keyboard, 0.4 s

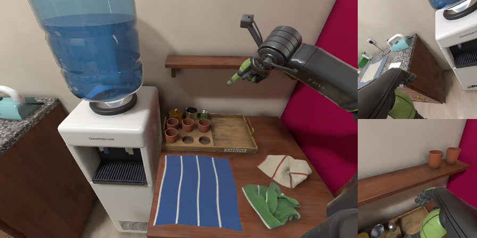R 204 251 548, -41 81 42, 72 0 70, 72, tips 15 4 125, 24 90 126, 6 90 125, -10 40 66, -21 39 60. L -441 299 139, 0 100 0, 47 0 -88, 96, tips 15 12 123, 21 -106 124, 4 -106 125, -13 -107 122, -28 -104 102. Base. Head -28 38. Camera 554, 0 62 79, 100 0 0

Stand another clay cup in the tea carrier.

R> d55 r40 w17 i1 e3 j1
